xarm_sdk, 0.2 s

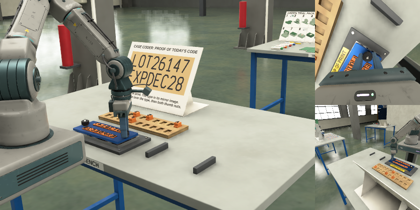R 411 -62 51, 0 -1 -100, -84 -54 0, 28. Base. Camera -539 -919 535, 76 57 -29, 59 -81 -5
arm.set_servo_cartesian([411.1, -61.9, 51.2, 179.9, -0.5, -57.3])
arm.set_gripper_position(219)
base.move(0.0, 0.0, 0.0)

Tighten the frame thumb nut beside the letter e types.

arm.set_servo_cartesian([412.2, -63.4, 55.1, 180.0, -0.9, -56.9])
arm.set_gripper_position(327)
base.move(0.1, 0.0, 0.0)
